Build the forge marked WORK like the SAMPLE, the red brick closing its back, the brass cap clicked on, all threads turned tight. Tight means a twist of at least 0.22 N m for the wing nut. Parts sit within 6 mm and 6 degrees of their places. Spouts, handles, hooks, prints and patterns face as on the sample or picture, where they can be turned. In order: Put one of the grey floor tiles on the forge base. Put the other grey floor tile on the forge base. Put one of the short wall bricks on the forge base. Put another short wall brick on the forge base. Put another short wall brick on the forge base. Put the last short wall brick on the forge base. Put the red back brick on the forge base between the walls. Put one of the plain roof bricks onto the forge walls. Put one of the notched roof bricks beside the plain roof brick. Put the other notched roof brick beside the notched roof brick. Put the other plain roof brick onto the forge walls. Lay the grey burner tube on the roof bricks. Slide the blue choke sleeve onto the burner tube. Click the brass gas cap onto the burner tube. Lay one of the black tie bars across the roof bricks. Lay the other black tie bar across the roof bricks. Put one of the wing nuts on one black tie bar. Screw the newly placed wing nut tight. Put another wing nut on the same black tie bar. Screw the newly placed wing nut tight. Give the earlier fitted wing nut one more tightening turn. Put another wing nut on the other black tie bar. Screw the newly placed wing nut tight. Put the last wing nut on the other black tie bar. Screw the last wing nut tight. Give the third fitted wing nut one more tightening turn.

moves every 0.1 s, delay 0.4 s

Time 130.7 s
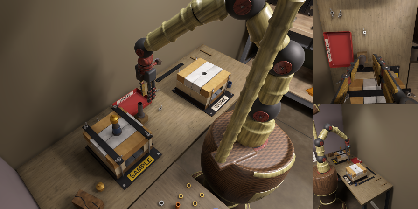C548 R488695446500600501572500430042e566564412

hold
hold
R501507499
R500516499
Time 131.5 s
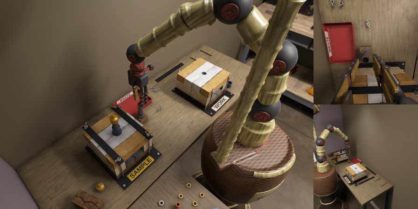C548 R481701444499600500572501430042e559568413

R502504499
hold
hold
R501498500500500500471
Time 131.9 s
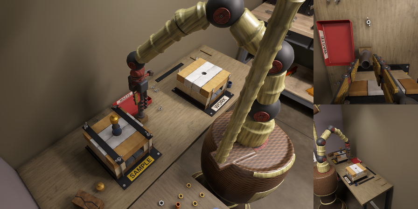C548 R480709444500600500572500430042e555571415

hold
hold
hold
hold
hold
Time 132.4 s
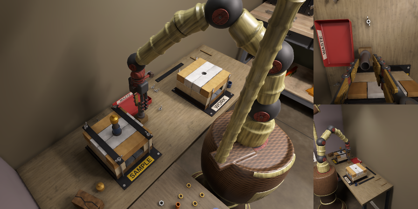C548 R480711443500600500572500430042e554572415

hold
hold
hold
hold
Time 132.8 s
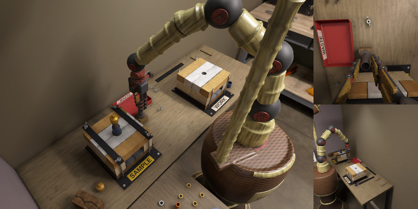C548 R480711444500600500572500430028e554572415

hold
hold
R502485499
R502471499
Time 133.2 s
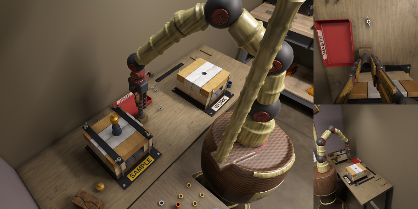C548 R480711444500600500572500430025e554572415

R501454499
R504448501
R516451510500502500500
R532461520500503500500
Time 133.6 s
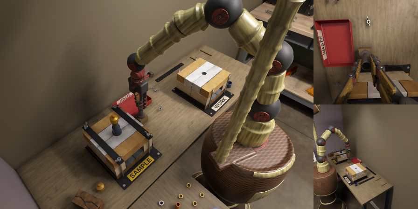C548 R481710444500600500572500430024e555571415

R543471527500503500500
R546476529500503500500
R547479529501504500500
R546480529501504499500
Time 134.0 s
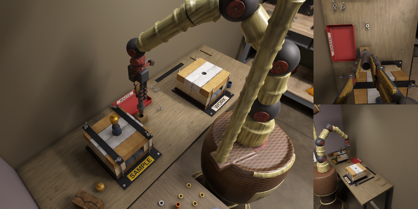C548 R483691445500600501571501430024e565564412

R546481530501504499500
R547482530500504499500
R548483530500504500500
R548483530501504500500
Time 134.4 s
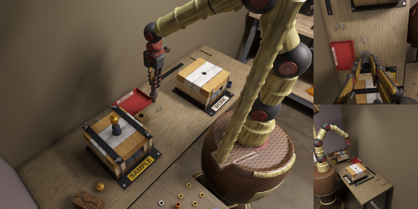C548 R501681456499600500568501426024e580558411

R548483531501504499500
R548483531501503499500
R548484531500503499500
R548486531501504499500
